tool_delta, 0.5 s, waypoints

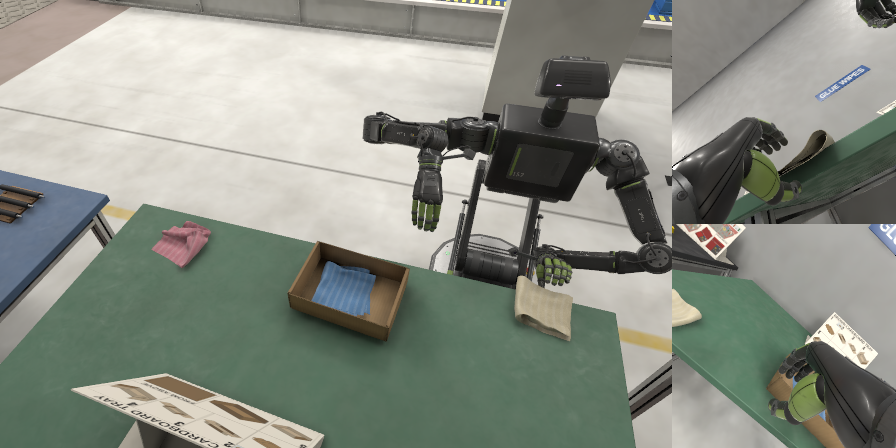R 243 848 795, -3 97 -25, -13 -26 -96, 40, tips 15 19 125, 21 74 126, 4 74 126, -12 75 121, -27 77 109. L 580 1013 689, -38 5 -93, 1 100 5, 57, tips 15 -11 124, 21 -83 125, 4 -82 125, -12 -83 122, -28 -85 109. Base. Camera 1014, -1 73 68, 100 2 0

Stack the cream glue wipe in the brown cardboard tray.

R500500500500500500501t500500500i501500500m500500500r500500500l500499500 L499497515501500500499t500500500m500500500r500500500l500500500 B500500500
